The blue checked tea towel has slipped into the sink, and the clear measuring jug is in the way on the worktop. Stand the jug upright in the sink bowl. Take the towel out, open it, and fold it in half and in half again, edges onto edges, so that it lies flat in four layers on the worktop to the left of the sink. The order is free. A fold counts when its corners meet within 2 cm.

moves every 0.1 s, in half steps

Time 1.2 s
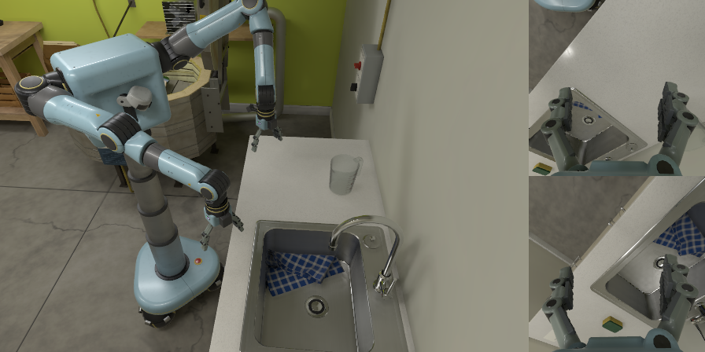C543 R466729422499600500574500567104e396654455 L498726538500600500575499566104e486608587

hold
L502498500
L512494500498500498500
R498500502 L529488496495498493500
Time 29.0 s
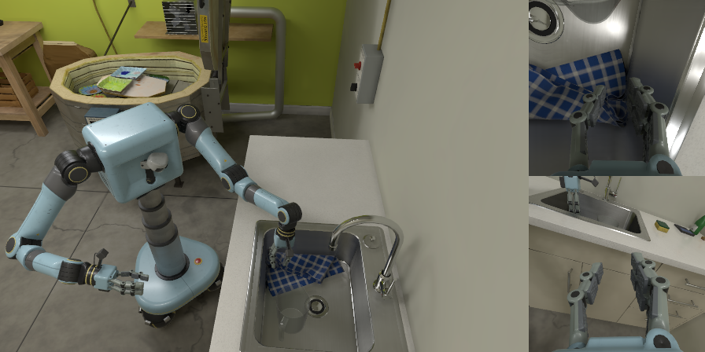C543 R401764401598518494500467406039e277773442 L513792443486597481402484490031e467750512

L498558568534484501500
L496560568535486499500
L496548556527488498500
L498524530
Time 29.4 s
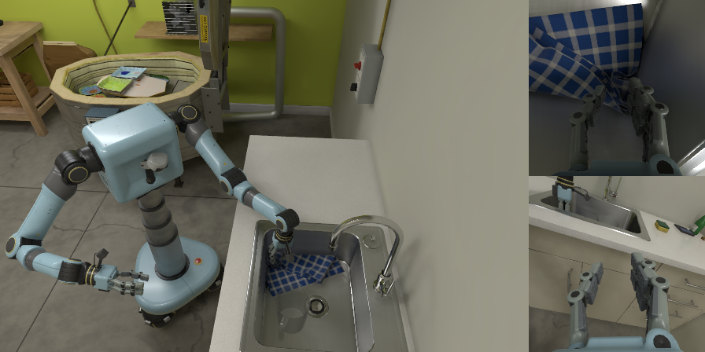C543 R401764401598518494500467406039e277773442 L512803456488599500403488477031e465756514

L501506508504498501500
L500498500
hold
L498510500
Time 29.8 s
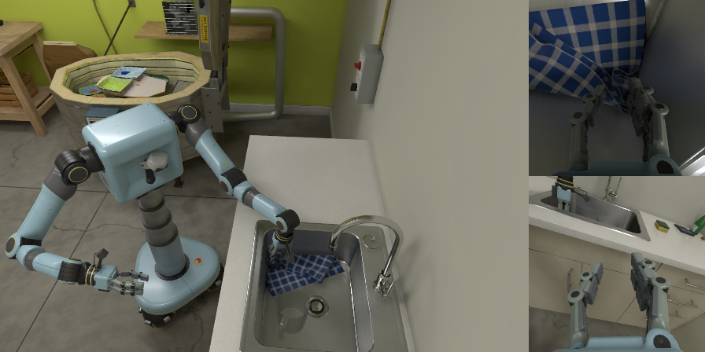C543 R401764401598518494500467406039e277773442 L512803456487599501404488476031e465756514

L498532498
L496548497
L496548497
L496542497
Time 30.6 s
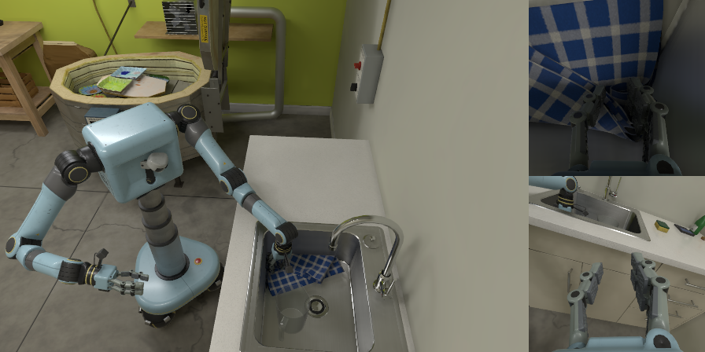C543 R401764401598518494500467406039e277773442 L512820455487599501404488476031e465755513

hold
hold
hold
L498502500500500498490
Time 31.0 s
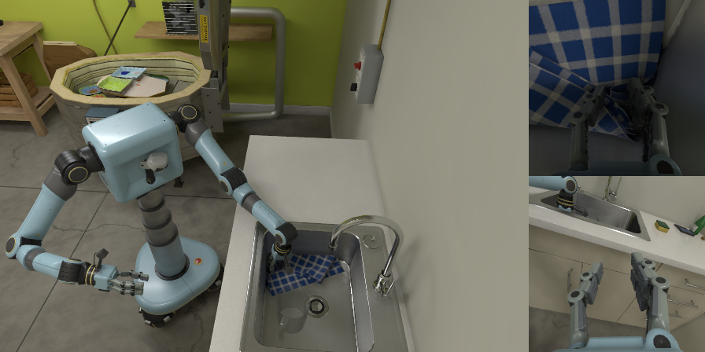C543 R401764401598518494500467406039e277773442 L512821455487599501404488476031e465755513

L496502499500500498490
L494500499500500500490
L494498499500500500490
L494498499500500500490
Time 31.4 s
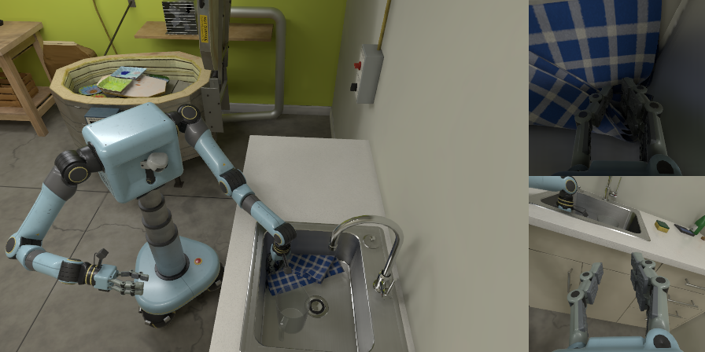C543 R401764401598518494500467406039e277773442 L510821455488599501404488476009e464757514

L496498499500500500494
L496498499500500500495
L496494497
L507476497
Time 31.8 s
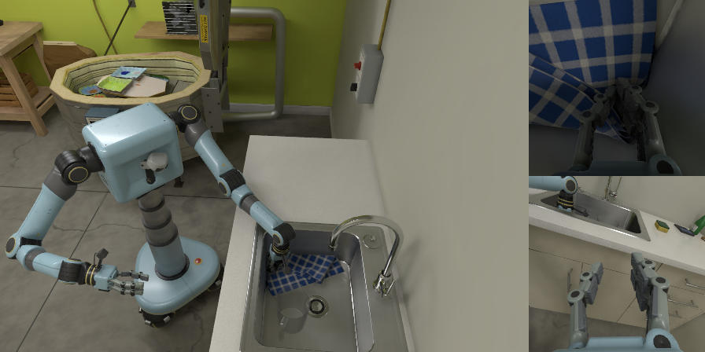C543 R401764401598518494500467406039e277773442 L510820455488599501404488476000e463758513

L517456494
L521448493
L521448493
L521448493498500498500
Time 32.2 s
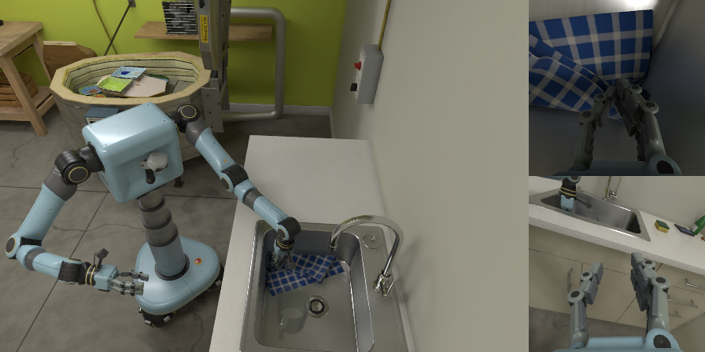C543 R401764401598518494500467406039e277773442 L514809453488599501404488476000e467750511

L519452495
L512470498
hold
hold
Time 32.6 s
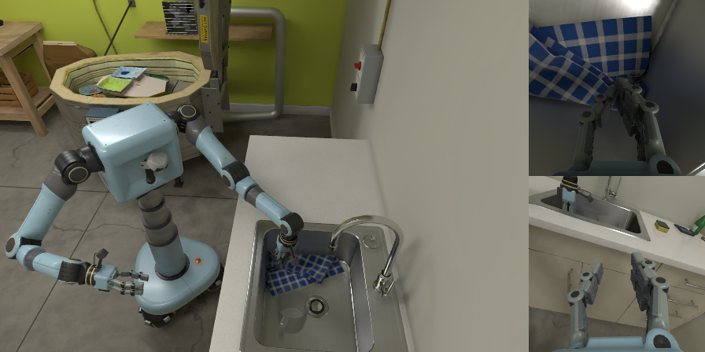C543 R401764401598518494500467406039e277773442 L516804453488599500403489476000e468745511

hold
L493508505500500500520
L486516510500500500540
L482522514
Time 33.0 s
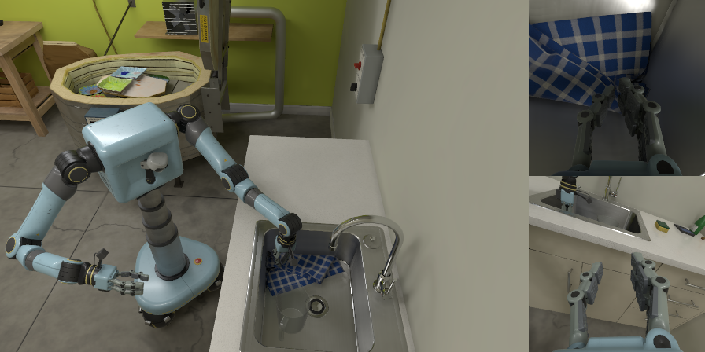C543 R401764401598518494500467406039e277773442 L515806454489599500403489476011e467750512

L484520514
L489514508
hold
hold
hold
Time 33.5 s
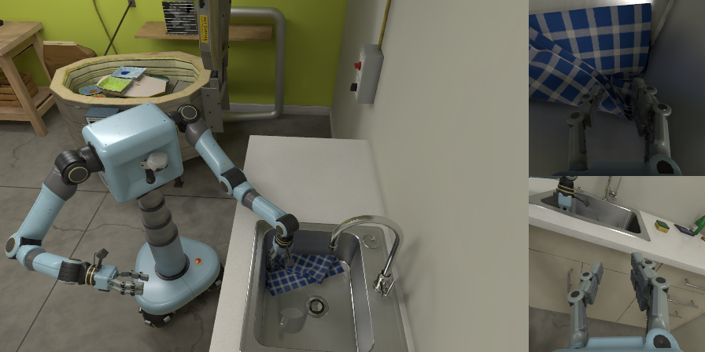C543 R401764401598518494500467406039e277773442 L513809455489599500403489476040e465756514

L498518502499514494493
L493540505498524488492
L493546505498520488500
L496540501499510492500
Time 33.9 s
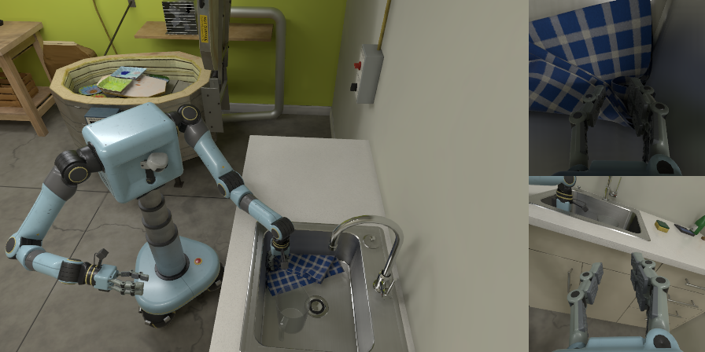C543 R401764401598518494500467406039e277773442 L512815456495600500401495488032e461763515

L498536502500504498500
L500532502
L502516502
hold
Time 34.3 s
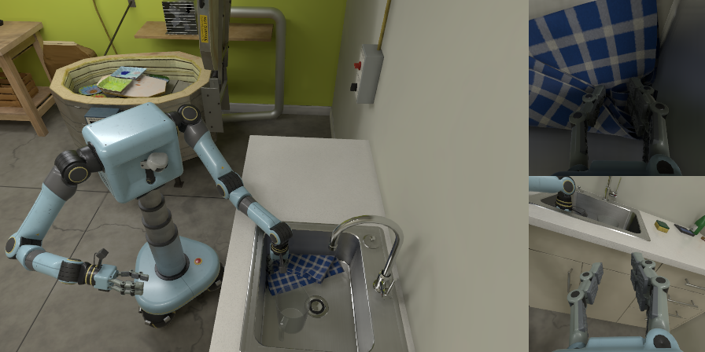C543 R401764401598518494500467406039e277773442 L512821456496600500401496490032e461763515

L500504502
hold
L500502500500500500490
hold
L498504502500500498490
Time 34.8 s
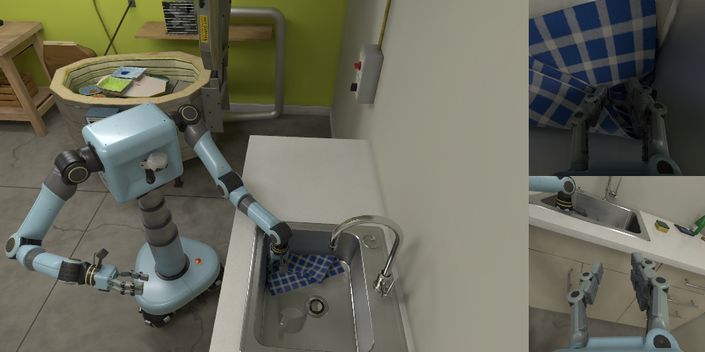C543 R401764401598518494500467406039e277773442 L512821456496600500401496490022e461763515

L498504502500500498488
L498502502500500500490
L498502502500500500492
L498502500500500500494
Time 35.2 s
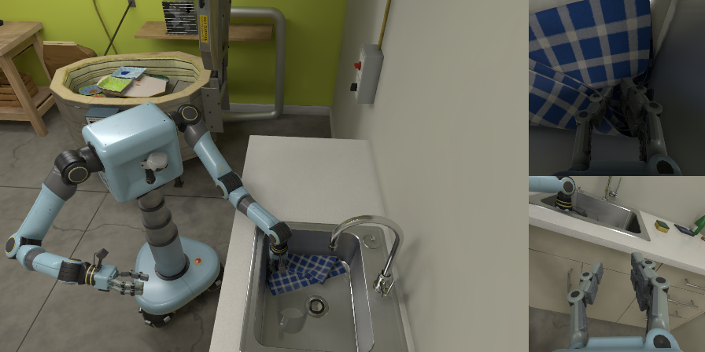C543 R401764401598518494500467406039e277773442 L511821456496600500401496490010e460764515

L496502499500500500495
L498498500
L504484499
L513468494
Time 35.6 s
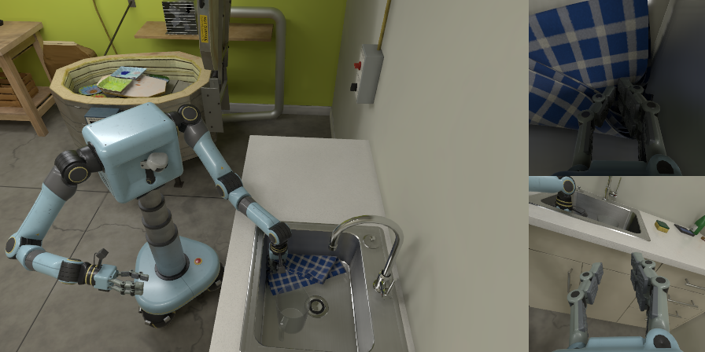C543 R401764401598518494500467406039e277773442 L511820455496600501401496490002e460763515

L517458492
L517458492
L517458492
L515460494
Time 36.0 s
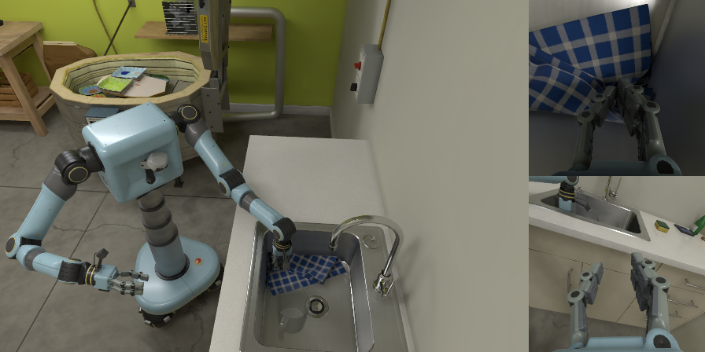C543 R401764401598518494500467406039e277773442 L515811454496600500401496490002e464756513

L508474497
hold
L502498500
hold
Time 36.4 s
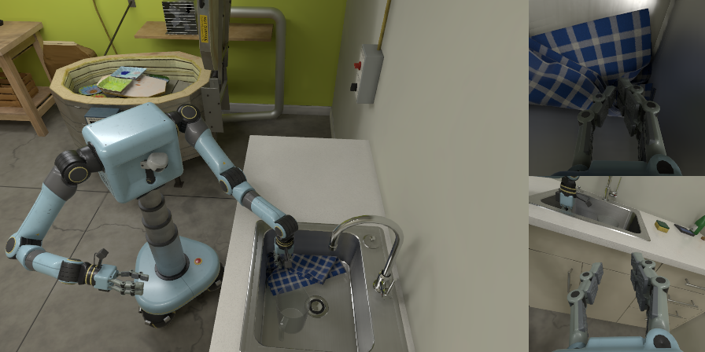C543 R401764401598518494500467406039e277773442 L516808453496600500401496490002e465754512

hold
L498500500
L500488500494500501500
L504458503481500505500
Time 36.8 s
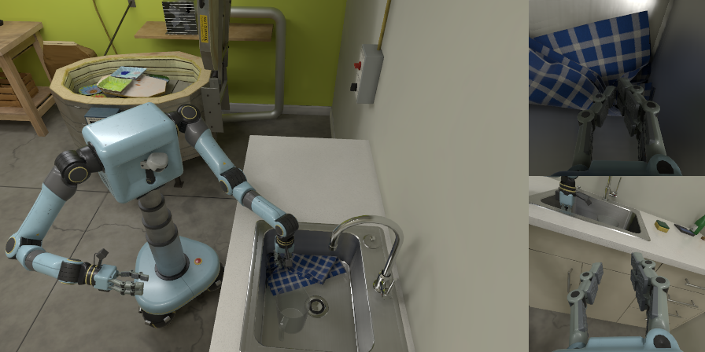C543 R401764401598518494500467406039e277773442 L516806453495600497401495490002e465755513

L508432503471500508500
L507422505465500505500
L507422505463498503500
L507424505464498501500
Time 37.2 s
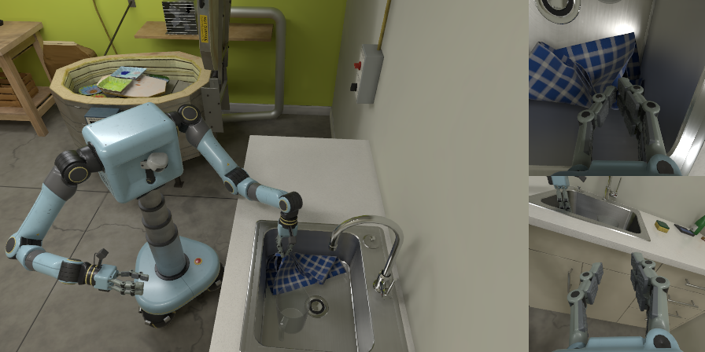C543 R401764401598518494500467406039e278773442 L518789454493596471401490492002e468763522

L505422505465500501500
L505422505470500500500
L506420503474498496500
L506418501479498495500
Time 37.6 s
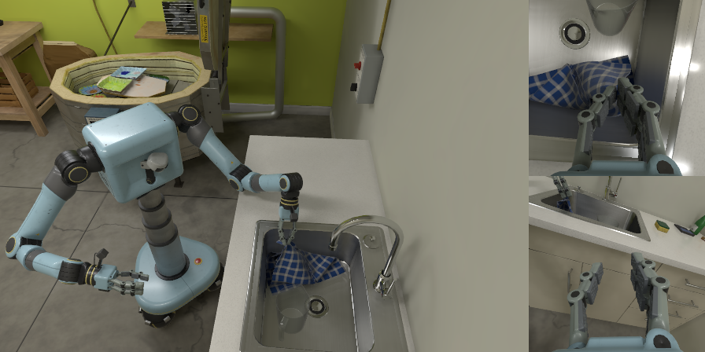C543 R401764401598518494500467406039e277773442 L519772455496587452401491493002e472765529

L506418501481496491500
L504418499482492487500
L503418496482490483500
L501418496484490482500
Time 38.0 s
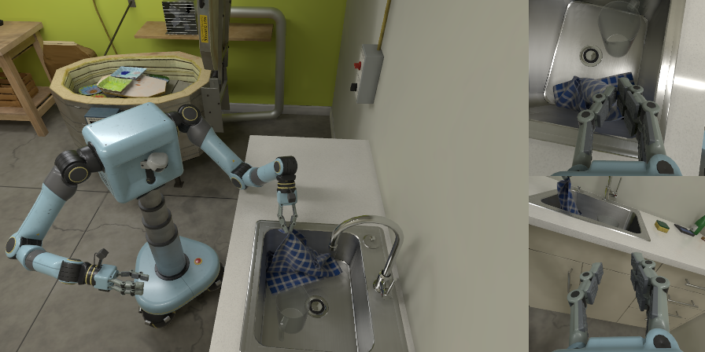C543 R401764401598518494500467406039e278773442 L520754455508580440401501488002e474764530

L501416496486490482500
L501416494488490482500
L503414494488490482500
L501416494488492482500
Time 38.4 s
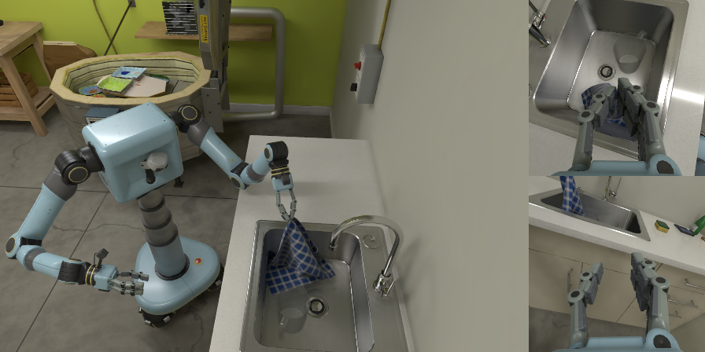C543 R401764401598518494500467406039e278773442 L520736454523572434403513480002e474760527

L501414494488492482500
L503416496488492482500
L503416496486494482500
L501414494484496482500
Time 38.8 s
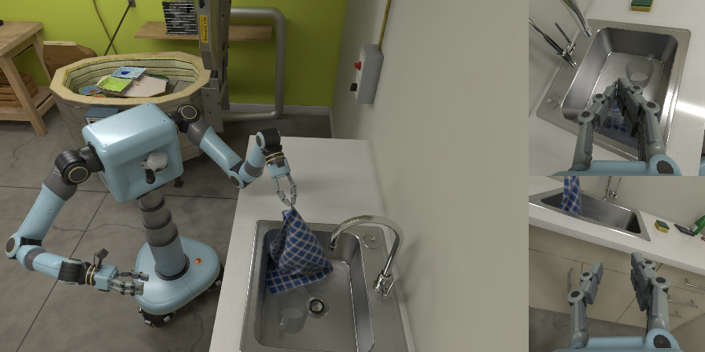C543 R401764401598518494500467406039e277773442 L520718452535562429406523474002e474754522

L501428496486496484500
L500462498491496491500
hold
hold
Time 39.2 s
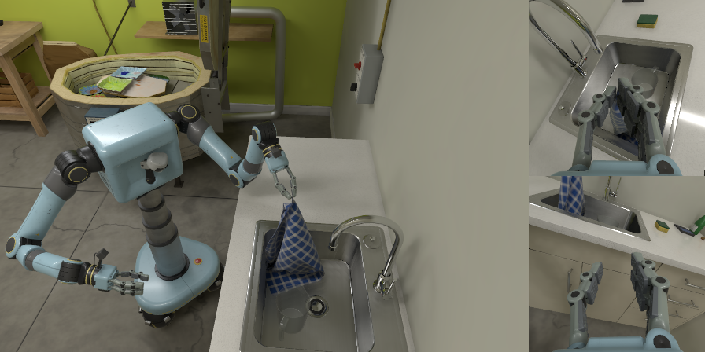C543 R401764401598518494500467406039e277773442 L520711452540556427408527470002e474751520

hold
hold
hold
hold
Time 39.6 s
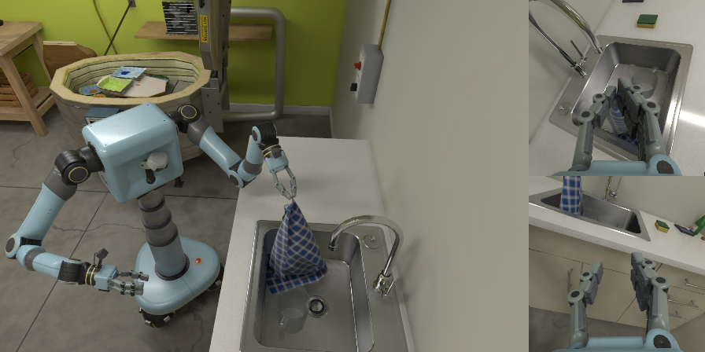C543 R401764401598518494500467406039e277773442 L520711452540556427408527470002e474751520

hold
hold
hold
hold
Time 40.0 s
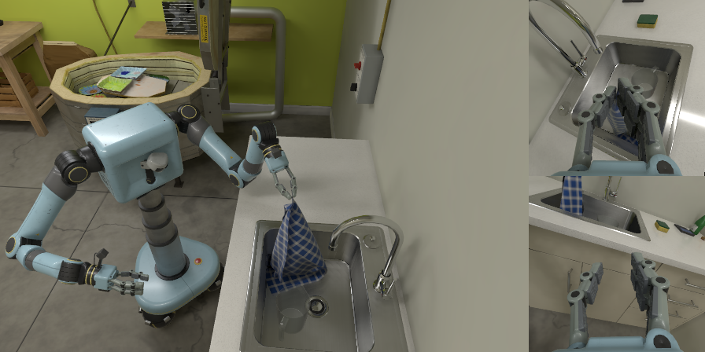C543 R401764401598518494500467406039e277773442 L520711452540556427408527470002e474751520

hold
hold
hold
hold
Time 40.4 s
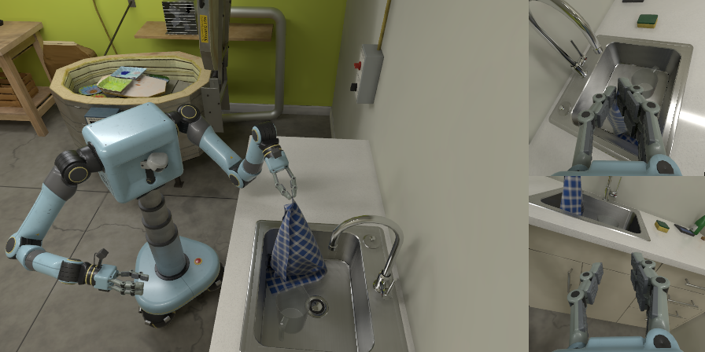C543 R401764401598518494500467406039e277773442 L520711452540556427408527470002e474751520

hold
hold
hold
hold
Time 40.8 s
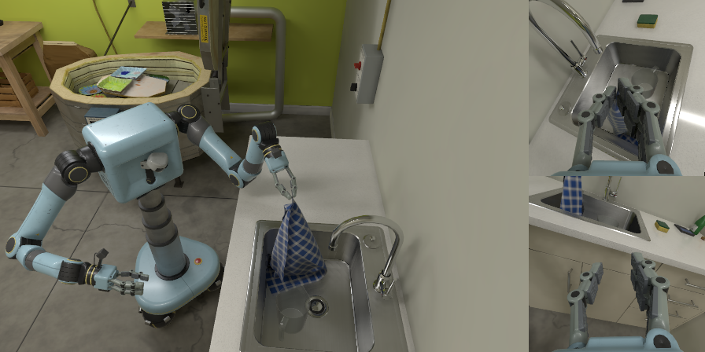C543 R401764401598518494500467406039e277773442 L520711452540556427408527470002e474751520

hold
hold
hold
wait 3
R500498500 L500496502
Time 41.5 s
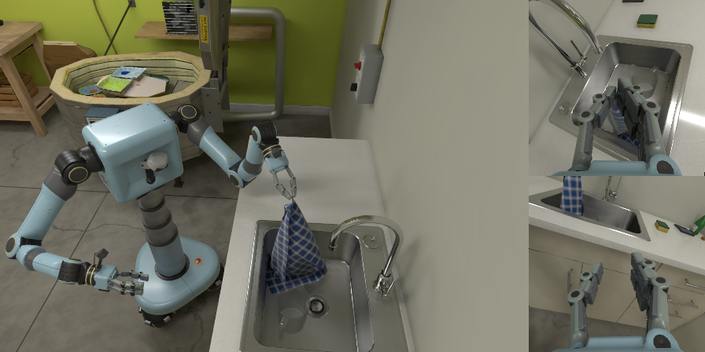C543 R401764401598518494500467406039e277773442 L520711452540556427408527470002e474751520

R500490502e502494500 L500488502e500490500
R500480502e502484502 L498478502e498480502
R500470502e504476503 L498468502e498470502
R498462500e504470503 L498462502e498462502
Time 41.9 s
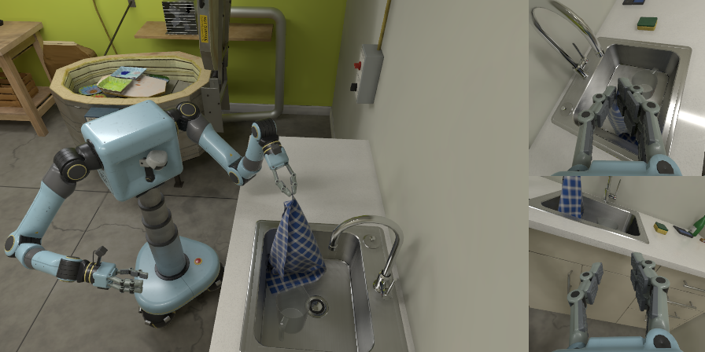C543 R401760401598518494500467406039e278770442 L520706452540555427408527470002e474747520

R500454500e502462502 L500454500e498454502
R500448502e502458500 L500448500e498448500
R500450502e502460500 L500450502e498452502
R500456500e502462502 L498456502e498458502
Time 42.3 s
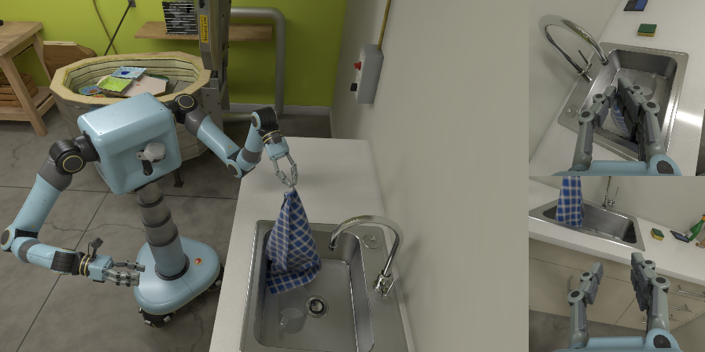C543 R401749401598518494500467406039e278761442 L520696452540556427408527470002e473736520

R500460500e503464505 L498460502e497460504
R500458502e501462504 L500458500e497458504
R498458502e501462504 L500456500e498456502
R498460500e501464504 L500460502e497460504
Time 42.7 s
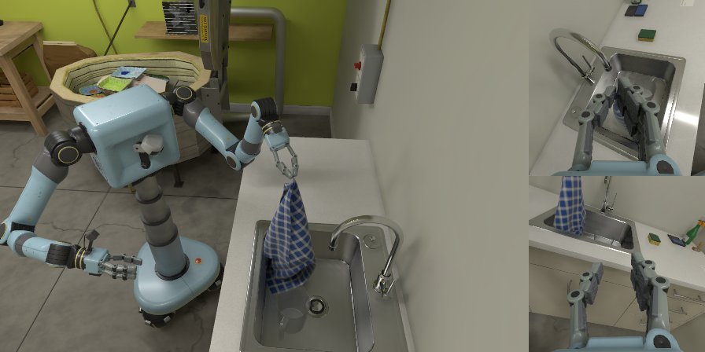C543 R401740401598518494500467406039e279753443 L520686452540556427408527470002e473726520

R500460500e504464503 L500460502e497460504
R500460502e503464505 L500460500e498460502
R500458502e502462502 L500458500e498458502
R500460500e502464502 L498460502e498460502
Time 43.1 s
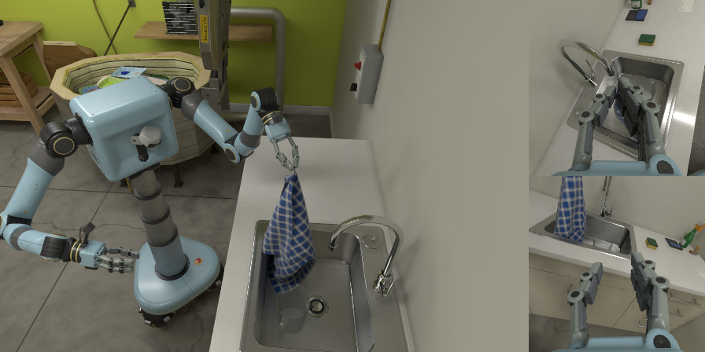C543 R401731401598518494500467406039e280744443 L520678452540556427408527470002e472717521

R500460500e502464502 L498458502e498460502
R500462500e502462502 L500460500e498460502
R500460500e502462502 L500460500e498460502
R500458502e500460500 L500458502e498458502
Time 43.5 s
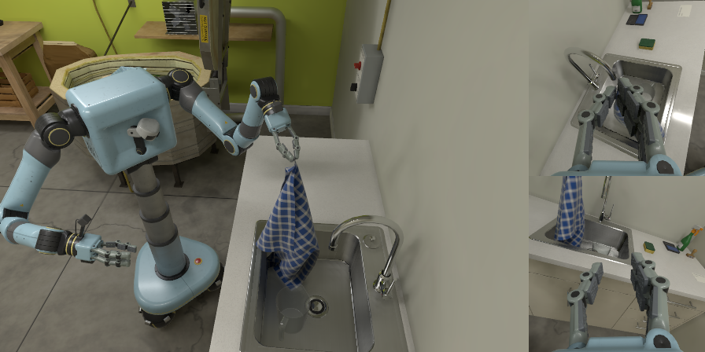C543 R401722401598518494500467406039e280736444 L520669452540556427408527470002e472708521

R498458502e500460502 L500458502e500460502
R498460502e500460502 L500460502e498460502
R500458500e502460502 L498460500e498460500
R500458500e502460500 L498458500e498458500
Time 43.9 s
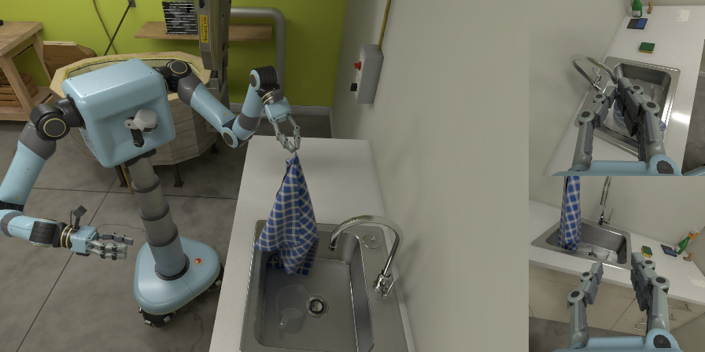C543 R401713401598518494500467406039e280727444 L520660452540556427408527470002e471699521

R500460500e502462502 L500460500e500460502
R500464502e501464504 L500464502e499464504
R500472502e501468508 L500472502e497470504
R500482502e501478506 L500480502e498480502
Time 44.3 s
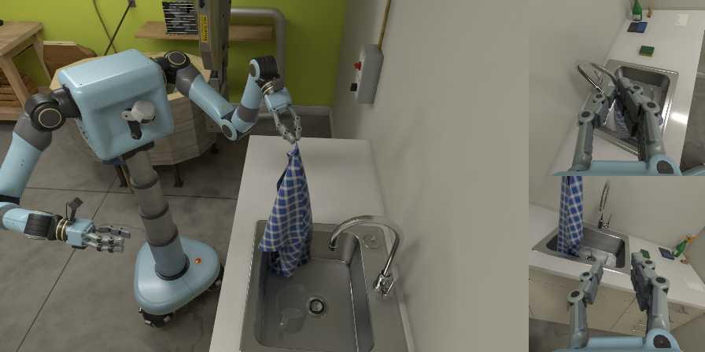C543 R401706401598518494500467406039e281720445 L520653452540556427408527470002e471691522

hold
hold
hold
hold
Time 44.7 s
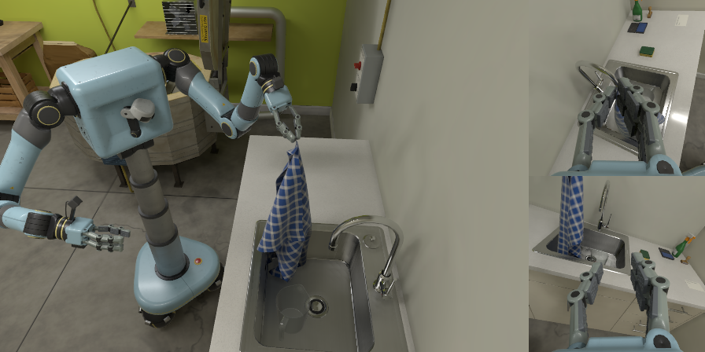C543 R401705401598518494500467406039e281719445 L520652452540556427408527470002e471690522

hold
hold
hold
hold
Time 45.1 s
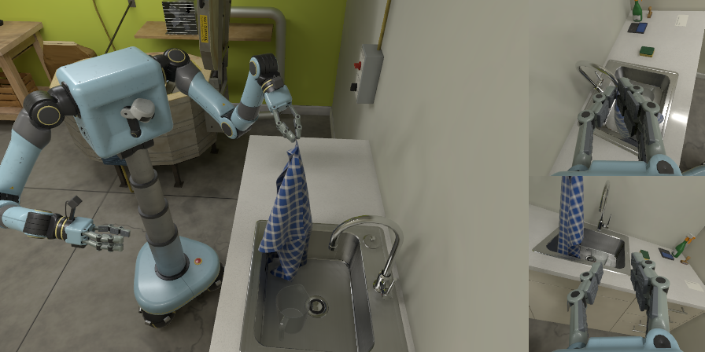C543 R401705401598518494500467406039e281719445 L520652452540556427408527470002e471690522

hold
hold
hold
hold
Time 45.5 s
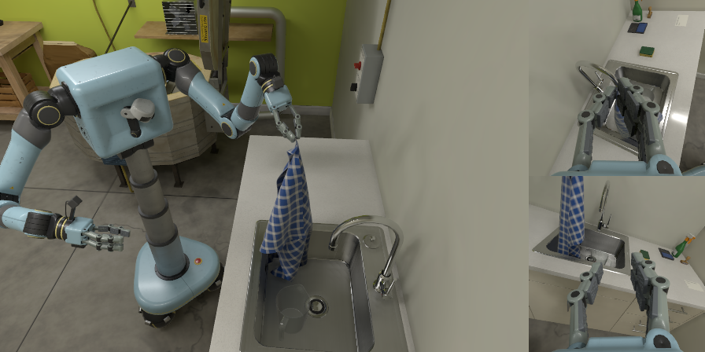C543 R401705401598518494500467406039e281719445 L520652452540556427408527470002e471690522

hold
hold
hold
hold
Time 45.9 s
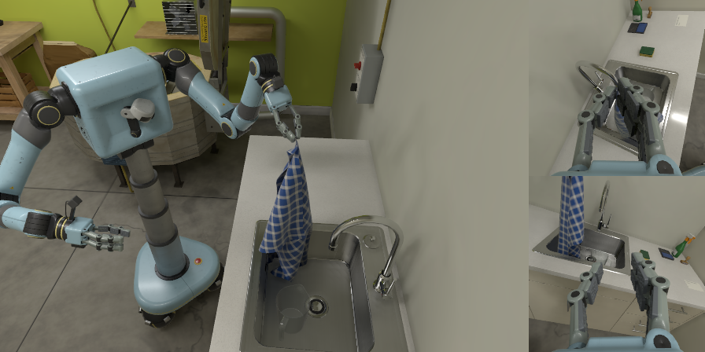C543 R401705401598518494500467406039e281719445 L520652452540556427408527470002e471690522

hold
hold
L496462501498506498500
L491424505494510497500
L489408506492512497500
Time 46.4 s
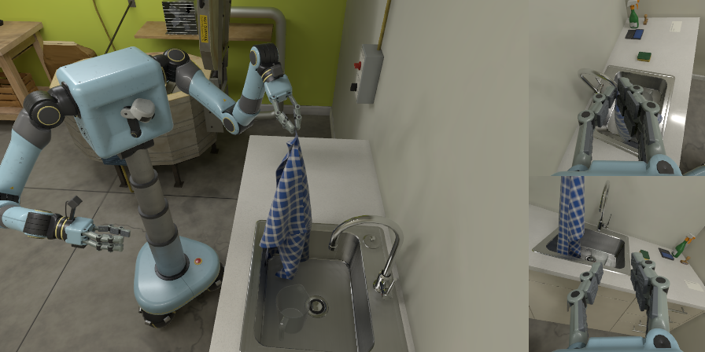C543 R401705401598518494500467406039e281719445 L519642452537553424407528474002e473685521

L489412506492512497500
L491412507492512497500
L491412505492512497500
L489416505492512497500
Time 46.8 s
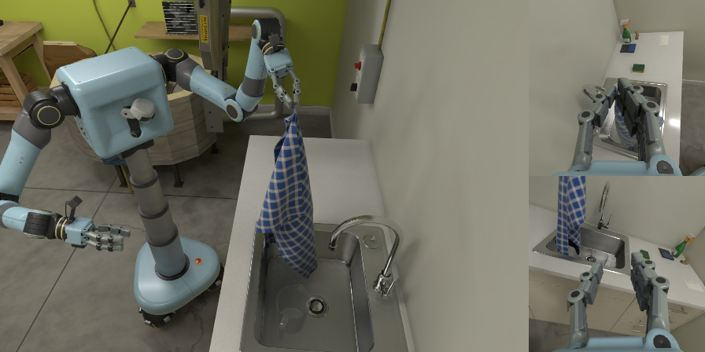C543 R401705401598518494500467406039e281719445 L517623453531548418406528482002e477671521

L485422504492510497500
L480428501492512497500
L472434496492514497500
L465442493494518497500
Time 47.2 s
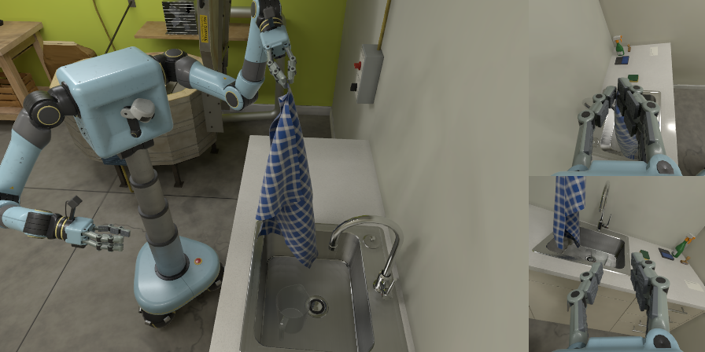C543 R401705401598518494500467406039e281719445 L512608453523544413405530490002e477659521

L455448491494522499500
L447454488494526499500
L441460485494526499500
L440466483496526499500
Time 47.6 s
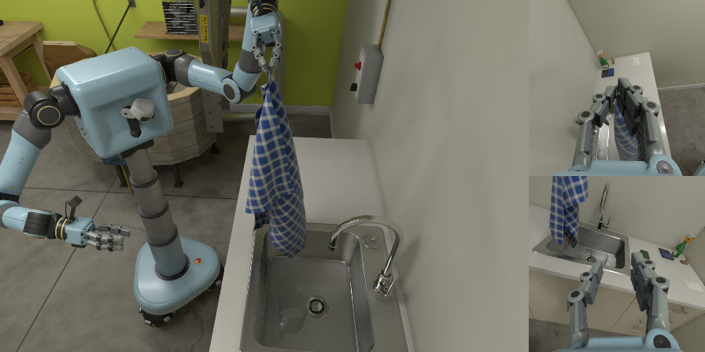C543 R401705401598518494500467406039e281719445 L501598450507540409405530506002e476652519

L440468483496526499500
L440468483494526499500
L444472484494524501500
L465482491498514502500
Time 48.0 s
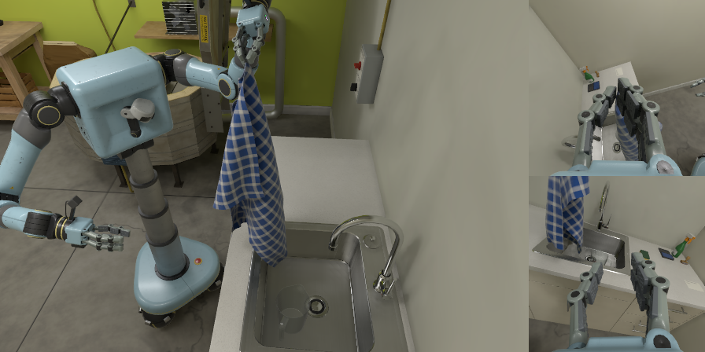C543 R401705401598518494500467406039e281719445 L488593447490537408407531522002e473647517

hold
hold
hold
hold
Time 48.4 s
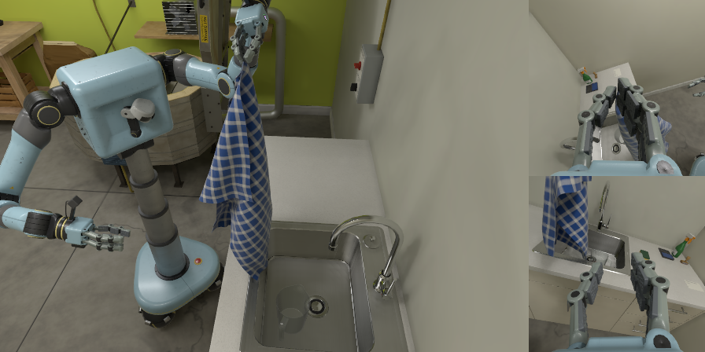C543 R401705401598518494500467406039e281719445 L488592447490538408407530523002e473646517

hold
hold
hold
hold
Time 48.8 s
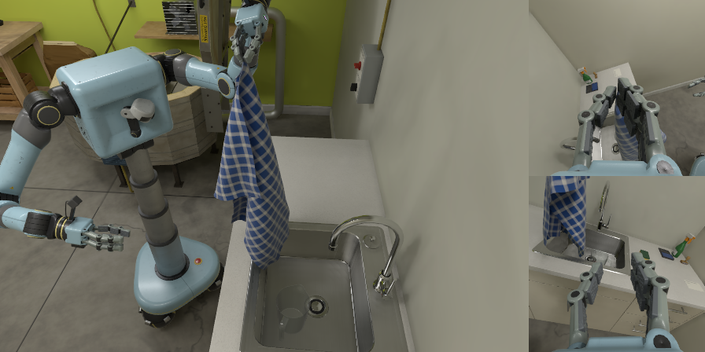C543 R401705401598518494500467406039e281719445 L488592446490538408407530523002e473646517

hold
hold
hold
hold
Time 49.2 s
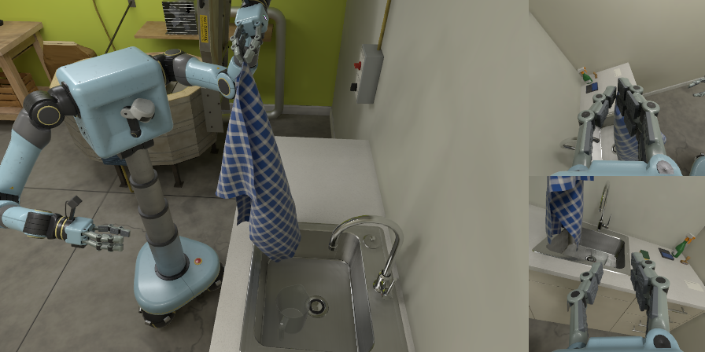C543 R401705401598518494500467406039e281719445 L488592446490538408407530523002e473646517

hold
hold
hold
hold
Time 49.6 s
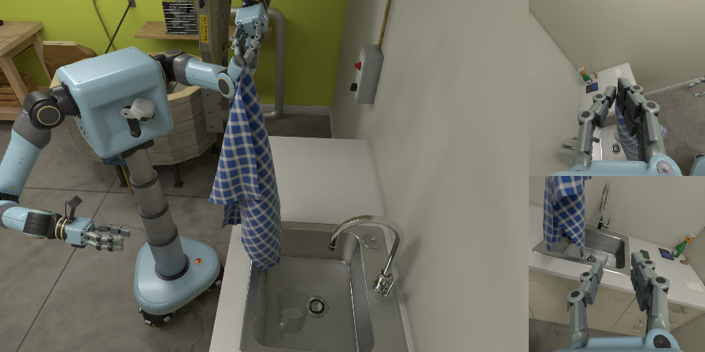C543 R401705401598518494500467406039e281719445 L488592446490538408407530523002e473646517

hold
hold
hold
hold
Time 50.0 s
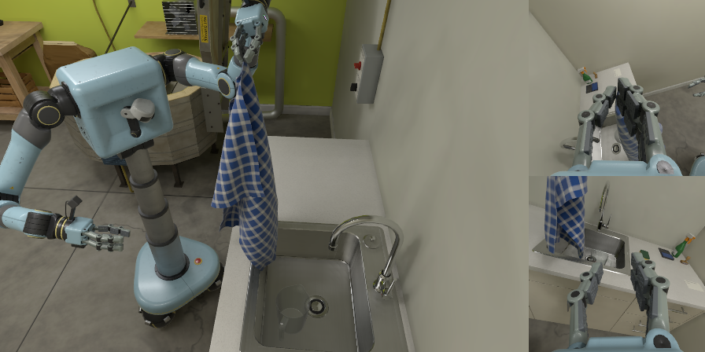C543 R401705401598518494500467406039e281719445 L488592446490538408407530523002e473646517

hold
hold
hold
hold
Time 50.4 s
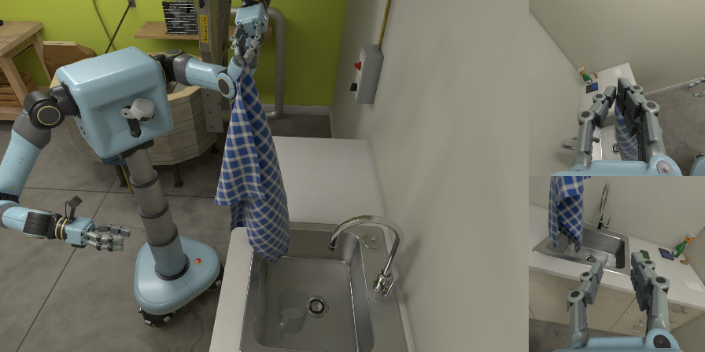C543 R401705401598518494500467406039e281719445 L488592446490538408407530523002e473646517

hold
hold
hold
hold
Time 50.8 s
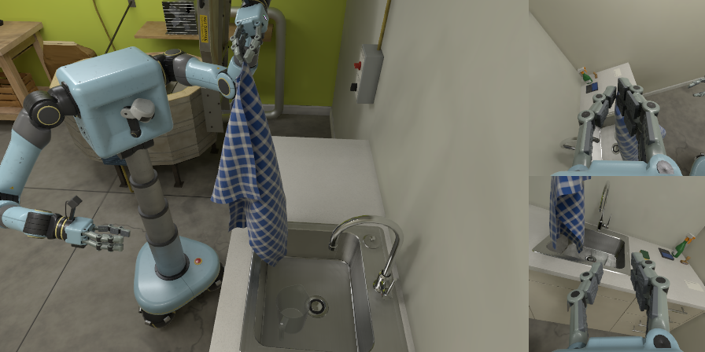C543 R401705401598518494500467406039e281719445 L488592446490538408407530523002e473646517

hold
hold
hold
hold
